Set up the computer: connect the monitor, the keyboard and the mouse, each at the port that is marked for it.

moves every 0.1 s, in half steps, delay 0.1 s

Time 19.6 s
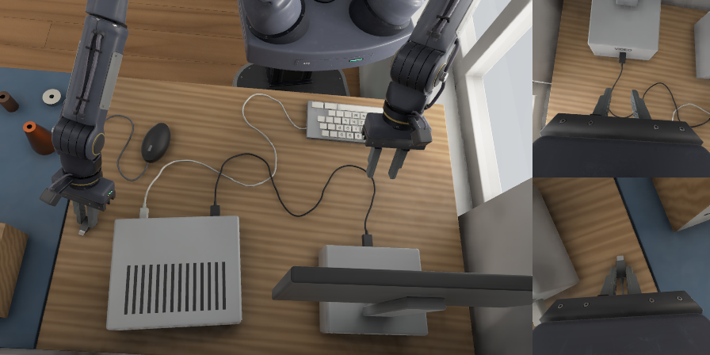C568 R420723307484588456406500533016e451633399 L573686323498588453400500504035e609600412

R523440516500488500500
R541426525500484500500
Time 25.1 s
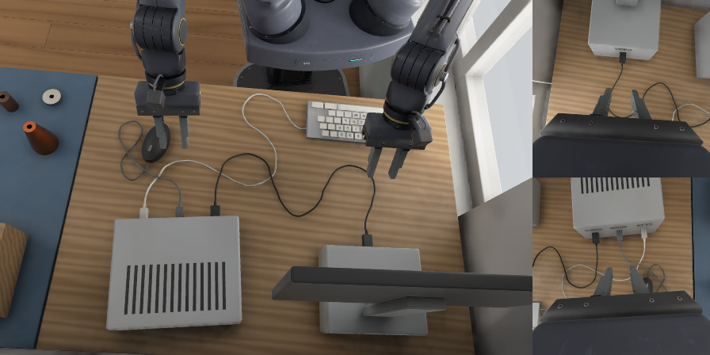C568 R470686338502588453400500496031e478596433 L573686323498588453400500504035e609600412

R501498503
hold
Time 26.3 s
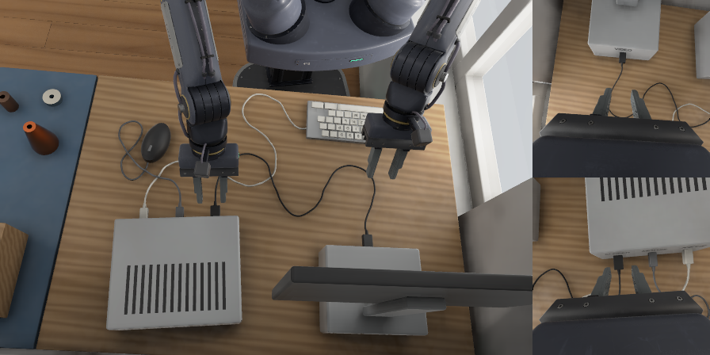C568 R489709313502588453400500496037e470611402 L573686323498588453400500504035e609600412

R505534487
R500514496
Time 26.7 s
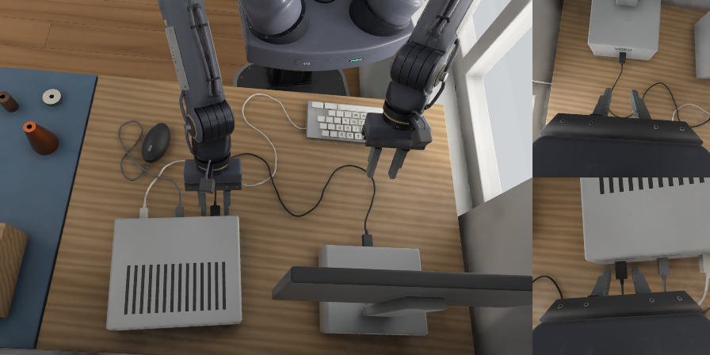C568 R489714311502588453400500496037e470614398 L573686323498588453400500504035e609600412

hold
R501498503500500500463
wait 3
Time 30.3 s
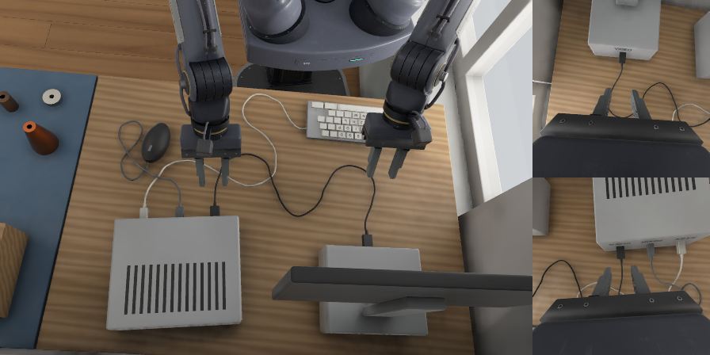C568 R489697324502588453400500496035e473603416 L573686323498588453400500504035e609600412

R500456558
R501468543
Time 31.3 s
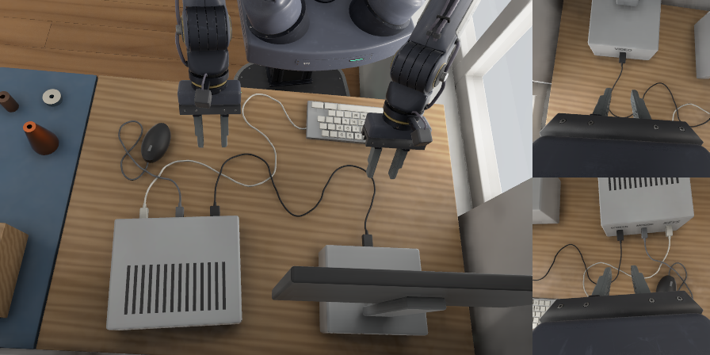C568 R488686338502588453400500496035e480595433 L573686323498588453400500504035e609600412

hold
hold
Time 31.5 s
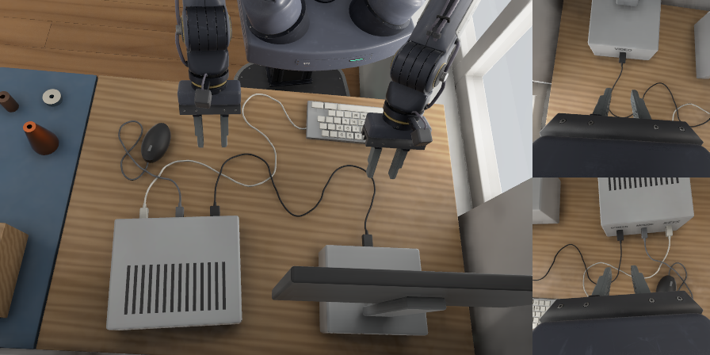C568 R488686338502588453400500496035e480595433 L573686323498588453400500504035e609600412

hold
hold
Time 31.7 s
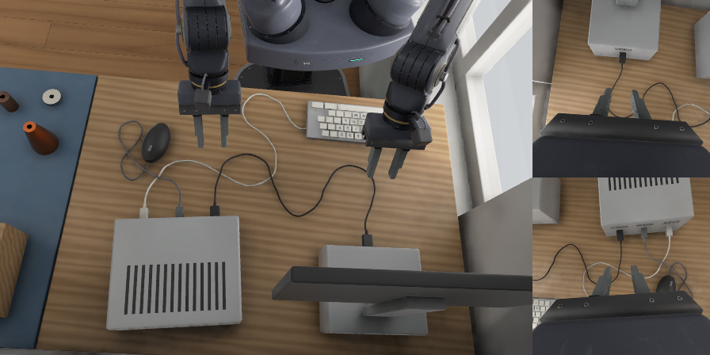C568 R488686338502588453400500496035e480595433 L573686323498588453400500504035e609600412

done
